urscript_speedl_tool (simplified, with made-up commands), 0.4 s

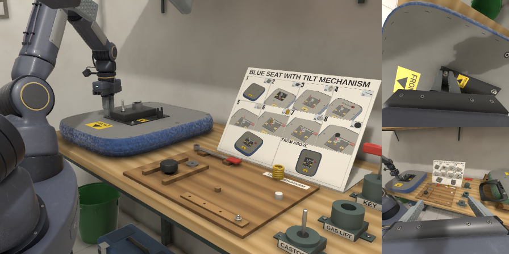R -62 -24 375, 43 41 80, 89 -5 -45, 110. L -310 304 1268, 0 100 0, 44 0 90, 14. Base. Camera 391, 0 28 96, 100 0 0

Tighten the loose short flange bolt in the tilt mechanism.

right: speedl(in_tool([0.000, 0.000, 0.000, 0.00, 0.00, 0.00]), a=5)
right: rq_move(0)
left: speedl(in_tool([0.000, 0.001, 0.001, -0.01, 0.01, -1.28]), a=5)
left: rq_move(254)
set_base([0.000, 0.000, 0.000])
